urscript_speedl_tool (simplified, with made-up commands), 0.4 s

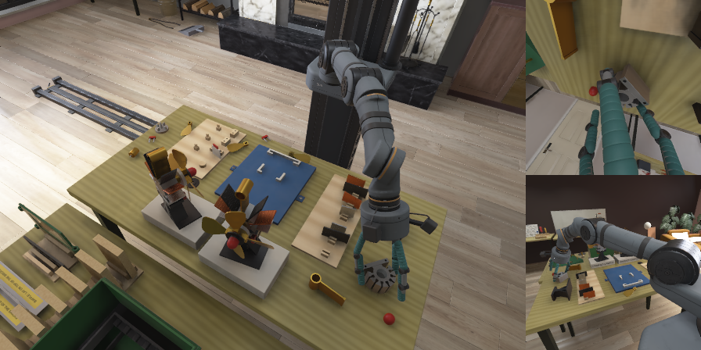R 300 707 321, 15 87 -48, -26 50 83, 94. Base. Camera 745, 1 73 69, 100 -1 0

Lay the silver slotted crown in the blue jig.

speedl(in_tool([-0.002, 0.000, 0.002, 0.00, 0.00, 0.00]), a=5)
rq_move(121)
set_base([0.000, 0.000, 0.000])
